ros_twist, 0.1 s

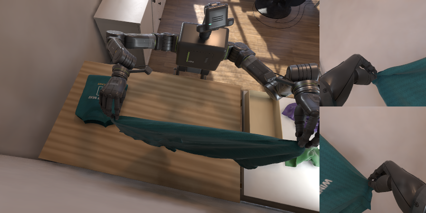R 660 -295 511, 77 3 -64, 64 1 77, 0, tips 15 40 124, 22 52 126, 2 48 125, -13 47 122, -28 49 110. L 662 269 616, 87 -2 -50, -50 1 -87, 0, tips 14 -42 124, 21 -55 127, 4 -54 126, -13 -47 121, -28 -49 109. Base. Camera 833 -89 1070, -39 -9 -92, -21 98 -1

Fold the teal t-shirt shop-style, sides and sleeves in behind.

right_twist: {linear: {x: 0.067, y: -0.028, z: 0.034}, angular: {x: 0.00, y: -0.13, z: 0.00}}
right_gripper: {position: 0.000}
right_thumb: {thumb_x: 0.000, thumb_y: 0.000, thumb_z: 0.000}
right_index: {index_x: 0.000, index_y: 0.000, index_z: 0.000}
right_middle: {middle_x: 0.000, middle_y: 0.000, middle_z: 0.000}
right_ring: {ring_x: 0.000, ring_y: 0.000, ring_z: 0.000}
right_little: {little_x: 0.000, little_y: 0.000, little_z: 0.000}
left_twist: {linear: {x: 0.069, y: -0.017, z: 0.038}, angular: {x: -0.01, y: -0.13, z: 0.04}}
left_gripper: {position: 0.000}
left_thumb: {thumb_x: 0.000, thumb_y: 0.000, thumb_z: 0.000}
left_index: {index_x: 0.000, index_y: 0.000, index_z: 0.000}
left_middle: {middle_x: 0.000, middle_y: 0.000, middle_z: 0.000}
left_ring: {ring_x: 0.000, ring_y: 0.000, ring_z: 0.000}
left_little: {little_x: 0.000, little_y: 0.000, little_z: 0.000}
cmd_vel: {linear: {x: 0.000, y: 0.000}, angular: {z: 0.00}}
